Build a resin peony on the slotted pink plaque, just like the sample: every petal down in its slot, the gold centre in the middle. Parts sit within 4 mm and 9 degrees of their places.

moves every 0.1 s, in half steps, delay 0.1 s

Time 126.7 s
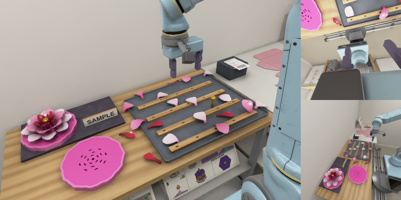C537 R511578379500600500589500545072e549504310

hold
B500495500
B500483500
B500467500
B500456501
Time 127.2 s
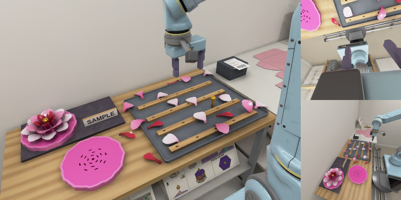C537 R517578382500600500589500545072e555504314

B500453501
B500458500
B500470500
B500487500
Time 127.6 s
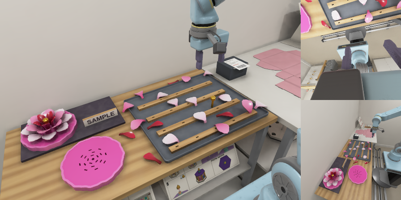C537 R533578390500600500589500545072e568504320

hold
hold
hold
hold
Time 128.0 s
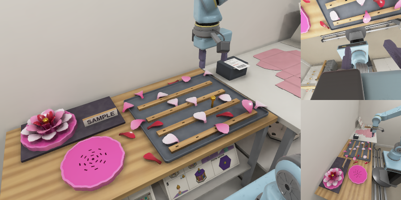C537 R534578390500600500589500545072e571504322

hold
R500486506500498500488
R499478511499498499500
R497510524497494497500
R498554537494490497500
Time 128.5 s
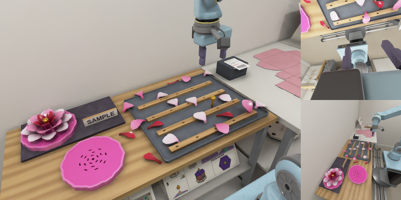C537 R534576391501600500589500546062e571504322

R498582542494492497500
R498592540497492497500
R498598537497492497500
R500600538496494498500
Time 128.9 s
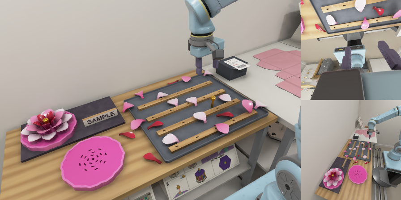C537 R533591400503600496585499552060e568507337

R500600535497494500500
R500600533499494499500
R500600533499494499500
R500594533497494497500
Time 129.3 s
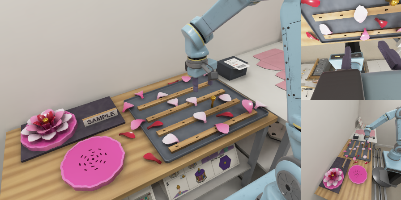C537 R533613407505600493583500556060e564514355

R500586527497494497500
R499576520497494497500
R502558511499494499500
R503542506
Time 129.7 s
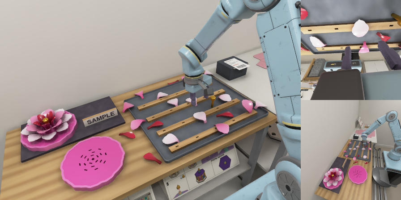C537 R533633413507599491580500560060e560524370

R501528501
R501516499500500500500
hold
hold
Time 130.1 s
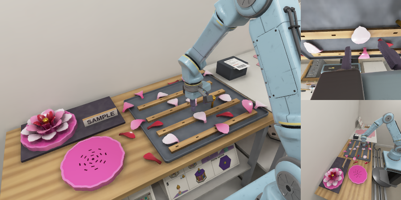C537 R533639414507599491579500562060e558527374

hold
R500510500500502500500
R500522500499502499500
R499528499499502499500
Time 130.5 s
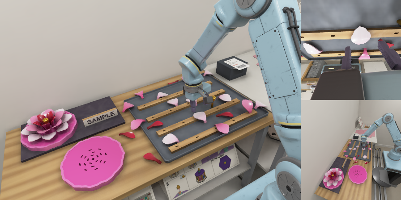C537 R534641414508599491579500561060e558528374

R499528499
R503528497500502500500
R503530497
R501524499
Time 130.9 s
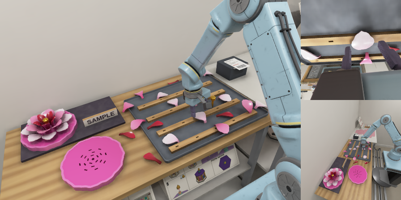C537 R534648414508599490580500560060e556532379

R501518499
R503510500
R503504500
hold
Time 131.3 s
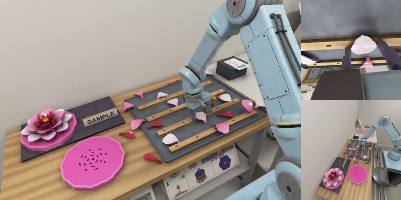C537 R534651413508599490580500560060e556533380

R500500500500500500485
hold
R500500500
hold
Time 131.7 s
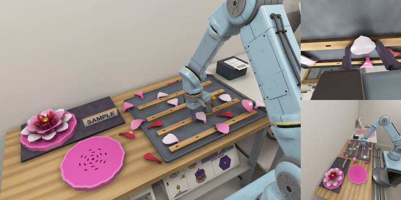C537 R534651413508599490580500560053e556533380

hold
hold
R500494500499500499490
R500482500
R500464500
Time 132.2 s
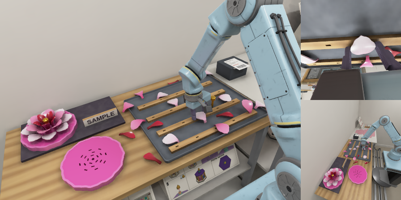C537 R534650413508599489580500560053e556533380

R500446500
R500452500
R500476500
R499496501500500500500
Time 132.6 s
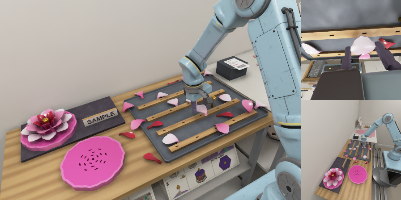C537 R534640413508599490580499560053e558528375

hold
hold
R494486497501498501500
R483472494503496503500
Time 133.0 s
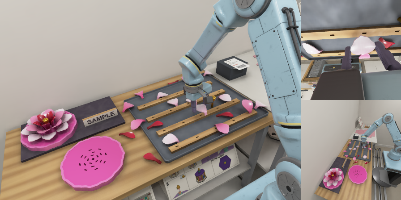C537 R534639413508599490580500560053e558527373

R460468483504490507500
R436474474504484510500e497486479
R418480466505482512500
R408484465505482512500
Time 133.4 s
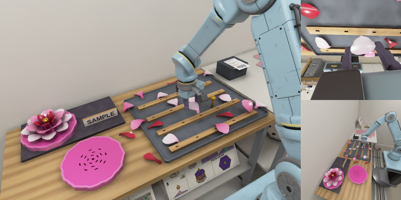C537 R524634409504600493574502567053e557524370

R401488460505484509500
R401492460504488507500
R401496460504488507500
R400498459504488507500
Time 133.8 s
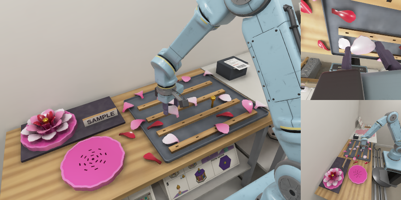C537 R502631401498600497566504575053e550524366

R401498460504490507500
R400498459504490507500
R400500459505490506500
R401502460505490506500
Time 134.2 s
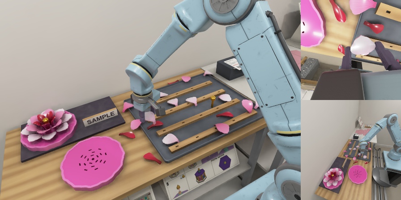C537 R478631391493600500559504581053e536527362

R401502460504488507500
R404502460504488507500
R403502459505490506500
R400504459505490506500
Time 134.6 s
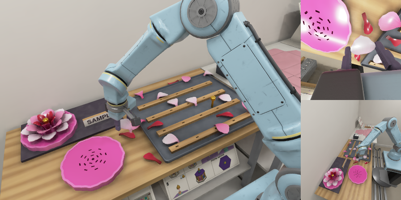C537 R459632383488599502552504585053e527531360

R401508460507488507500
R401510460507486507500
R404510460507486507500
R407514463508486509500
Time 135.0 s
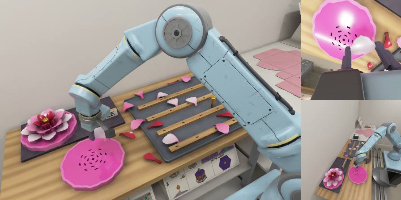C537 R437633375483598506544502590053e514538355

R419518468511486509500
R431522471510484508500e458538487
R450526481505488506500
R469526490504494504500
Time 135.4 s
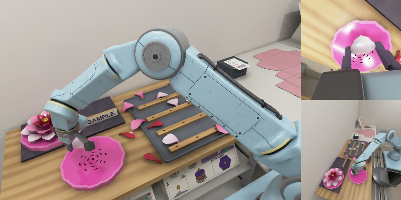C537 R420638368477597510533498594053e502547351

R487520495
R496512498
hold
R500502500
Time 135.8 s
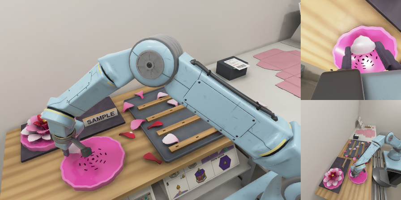C537 R417641367476596511532497595053e499551350

hold
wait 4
R498510504
R498520507499502501500
R498518507
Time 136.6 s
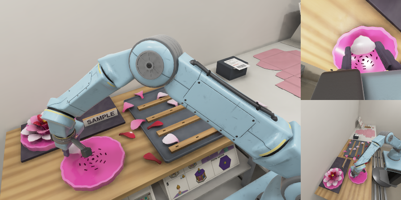C537 R417643367476596511532498595053e498553351

R500508503
R500504500
R500506500
R500508500
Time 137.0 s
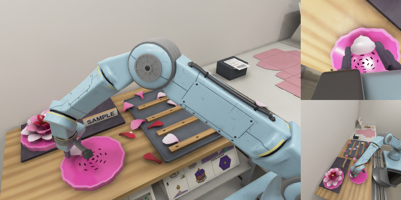C537 R417645368475596510533498594053e498553351

R500510500
R500514500
R500514500
hold
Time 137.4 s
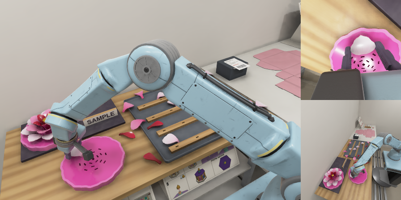C537 R417647368475596510533498594053e497554351

R500502500
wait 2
R500500500500500500514
R500500500500500500506
hold
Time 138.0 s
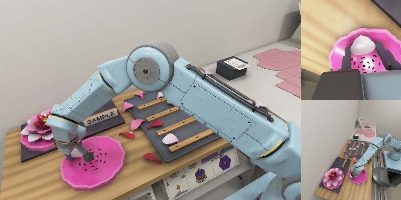C537 R417648368475596510533498594056e497555351

hold
R501498499
R500494497
R500486497
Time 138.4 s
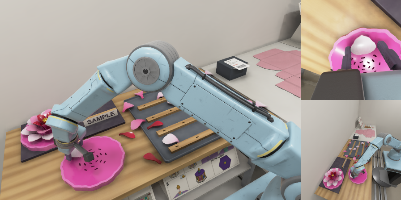C537 R417648368475596510533498594059e497555351

R502476496
R516466499499500496500
R532454503496504490500
R556456508494506487500
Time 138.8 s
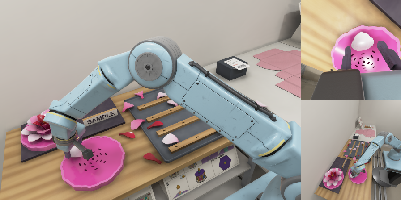C537 R418643367477597510533498594059e499551351

R579468512494508484500
R594480517492508483500
R601488519494508484500
R602494520495508486500
